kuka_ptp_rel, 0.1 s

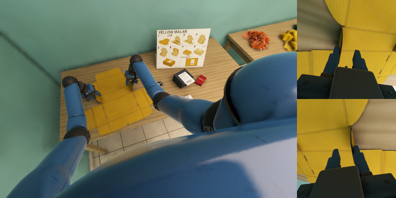R joints -2 32 63 18 -91 4, 638 -127 81, 6 30 -95, -1 -95 -31, 32. L joints -2 32 64 18 -91 4, 636 126 82, 6 -31 -95, 0 -95 31, 33. Torso joints 724. Base. Camera 89 -27 831, 43 -20 -88, -42 -91 0

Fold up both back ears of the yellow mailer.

R: PTP_REL {A1 -2.03, A2 0.67, A3 -1.35, A4 -1.50, A5 0.72, A6 1.57}
R: GRIP(32.3)
L: PTP_REL {A1 -1.96, A2 0.70, A3 -1.46, A4 -1.29, A5 0.67, A6 1.48}
L: GRIP(32.8)
